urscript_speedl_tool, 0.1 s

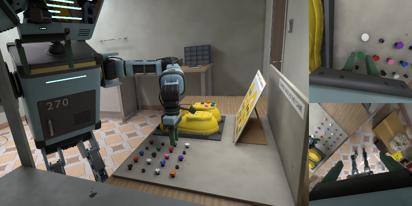R -316 33 608, 0 100 0, -78 0 -62, 110. L 46 398 785, 0 100 -1, -38 -1 -92, 32. Base. Camera 440, -3 28 96, 100 10 0

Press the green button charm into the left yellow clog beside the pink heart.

speedl(in_tool([0.000, 0.000, 0.000, 0.00, 0.00, 0.00]), a=5) # right
rq_move(0) # right
speedl(in_tool([-0.001, 0.002, 0.011, 0.00, 0.00, 0.00]), a=5) # left
rq_move(181) # left
set_base([0.000, 0.000, 0.00])
